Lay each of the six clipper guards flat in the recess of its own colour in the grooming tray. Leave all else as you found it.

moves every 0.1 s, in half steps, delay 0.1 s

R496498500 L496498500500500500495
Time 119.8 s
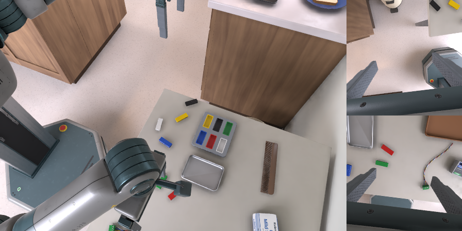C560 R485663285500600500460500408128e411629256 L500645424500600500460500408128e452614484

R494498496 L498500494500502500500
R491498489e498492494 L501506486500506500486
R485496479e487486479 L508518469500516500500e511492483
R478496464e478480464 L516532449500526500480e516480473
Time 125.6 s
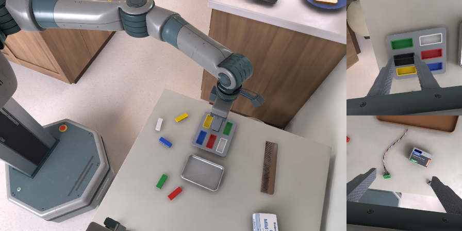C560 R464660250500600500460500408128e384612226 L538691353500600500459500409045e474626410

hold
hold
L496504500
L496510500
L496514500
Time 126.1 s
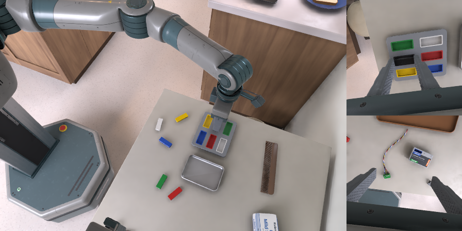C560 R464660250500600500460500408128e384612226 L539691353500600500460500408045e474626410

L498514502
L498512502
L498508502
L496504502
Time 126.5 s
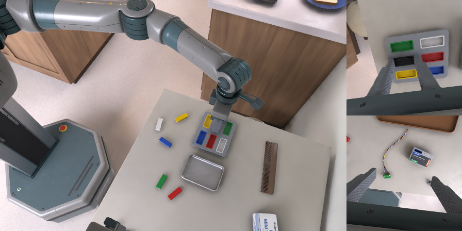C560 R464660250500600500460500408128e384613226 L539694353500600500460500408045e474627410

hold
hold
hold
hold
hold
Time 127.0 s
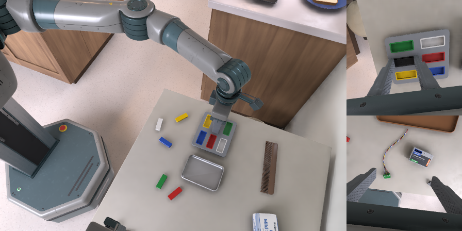C560 R464660250500600500460500408128e384612226 L539695353500600500460500408045e474628410

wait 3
L496500502500500500510
L496500502500500500508
hold
hold
L498492502
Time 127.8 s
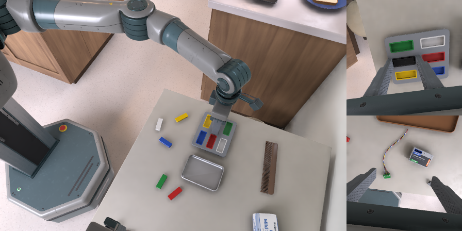C560 R464660250500600500460500408128e384613226 L538695353500600500460500408054e474628410

L498482502
L486470505500506500500
L465460510500518500500e502476532
L439462518500534500504
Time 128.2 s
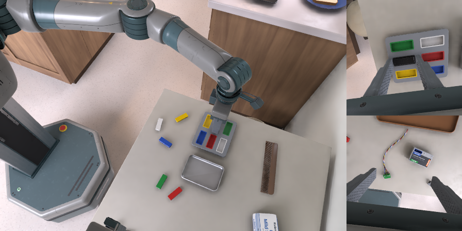C560 R464660250500600500460500408128e384613226 L538693353500600500459500409053e474627410

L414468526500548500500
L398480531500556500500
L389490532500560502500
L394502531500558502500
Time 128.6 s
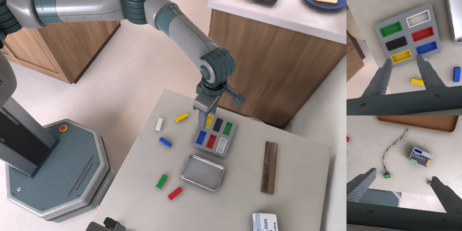C560 R464660250500600500460500408128e384612226 L526687357501600500439501421057e474624425

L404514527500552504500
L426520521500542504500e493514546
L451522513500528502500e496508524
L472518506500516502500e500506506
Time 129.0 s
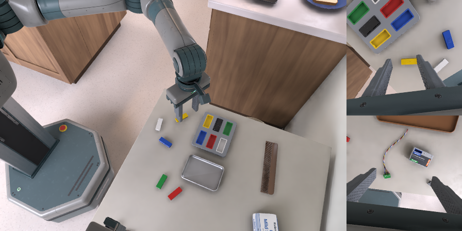C560 R464660250500600500460500408128e384612226 L510689361501600500418501443057e473626438

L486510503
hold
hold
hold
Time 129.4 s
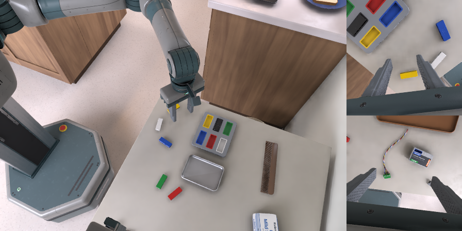C560 R464660250500600500460500408128e384612226 L507691362500600500414500449057e472626440

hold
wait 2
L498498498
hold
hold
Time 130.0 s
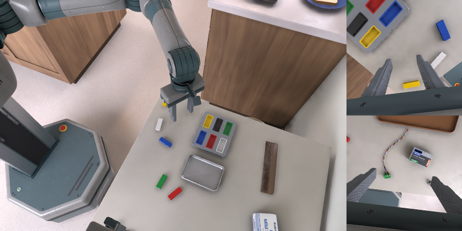C560 R464660250500600500460500408128e384612226 L507692362500600500414500449057e472626440

hold
L493494508
L487490517500498500500
L471486538500496500500
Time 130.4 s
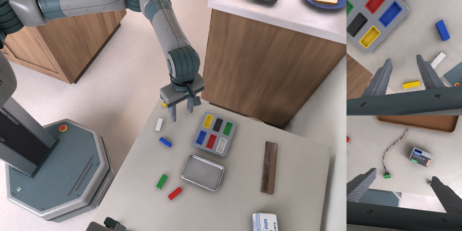C560 R464660250500600500460500408128e384612226 L507691362500600500414500449057e472626440

L458488555500492500500
L447494568500490500500
L447500570500492500500
L456506557500494500500
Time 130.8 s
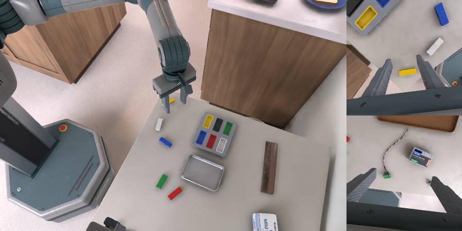C560 R464660250500600500460500408128e384612226 L500690371501600500416500445057e470626449

L469508538
L483506519502498502500
hold
L496500502
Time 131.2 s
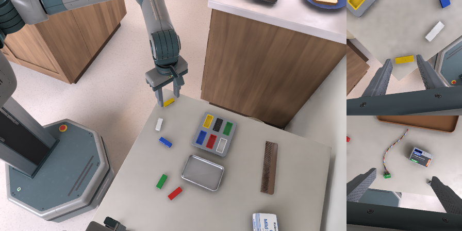C560 R464660250500600500460500408128e384612226 L495691377500600500418500443057e467627458

hold
hold
L498506502
L498514502
L498520502
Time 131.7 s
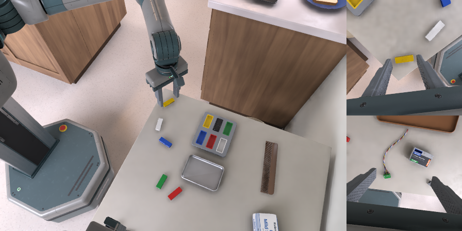C560 R464660250500600500460500408128e384612226 L495692378500600500418500443057e467627458

L498518500
L498514500
L498510500
hold
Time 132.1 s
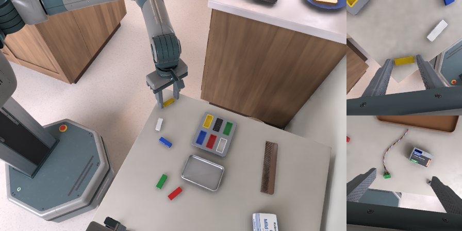C560 R464660250500600500460500408128e384612226 L495695378500600500418500443057e467629458

hold
hold
L498498500500500500483
hold
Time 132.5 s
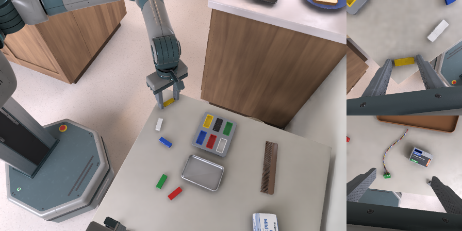C560 R464660250500600500460500408128e384612226 L495696378500600500418500443057e467629458

hold
hold
hold
L498498500500500500490
hold
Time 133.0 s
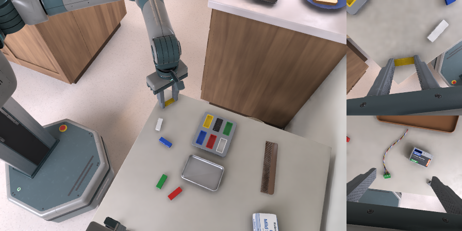C560 R464660250500600500460500408128e384612226 L495696378500600500418500443046e467629458

hold
L498486500
L502474498500496498500
Re508502505 L523460486500488498500e508478476
L546454469500478500500e515476455
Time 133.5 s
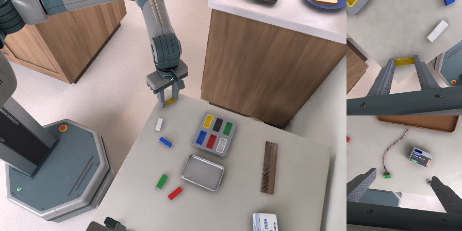C560 R464660250500600500460500408128e384612226 L495695378500600500418500443045e467629458

L578458451500464500500e523478425
L599468439500454500500e527484402
L613482432500448498500e528490382
L615494430500448498500e523498375
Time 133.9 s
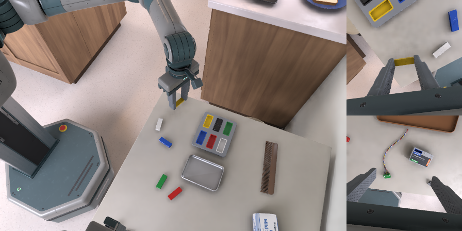C560 R464660250500600500460500408128e384612226 L506688371499600500429499429045e470625448

L605504435500452496500e519504375
L590514446500458496500e512510385
L565522462500470496500e506512412
L540524477500480496500
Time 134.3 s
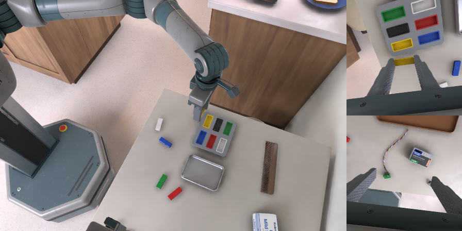C560 R464660250500600500460500408128e384612226 L525688360498600500452499412045e474624428

L519516489
hold
hold
hold
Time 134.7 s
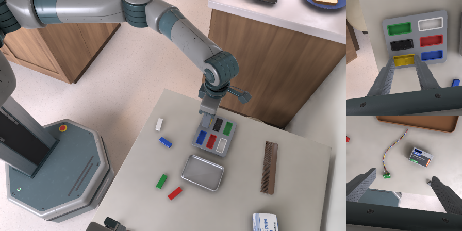C560 R464660250500600500460500408128e384612226 L530691357500600501460500408045e474626421

L498504500
L498510500
L498514500
L498512500
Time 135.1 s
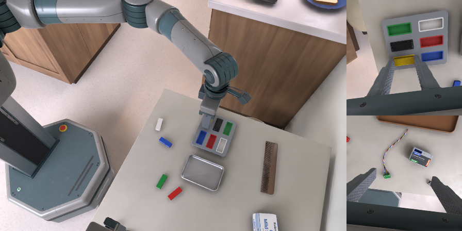C560 R464660250500600500460500408128e384612226 L530693357500600501460500408045e474626421

L498510500
hold
L498502502
L498500502
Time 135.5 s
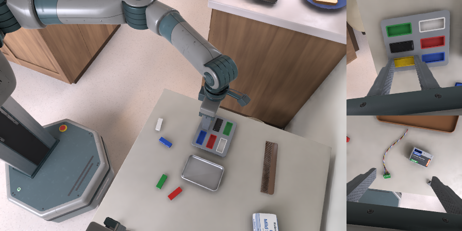C560 R464660250500600500460500408128e384612226 L530695357500600500460500408045e474628421

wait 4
L496500504
hold
hold
hold
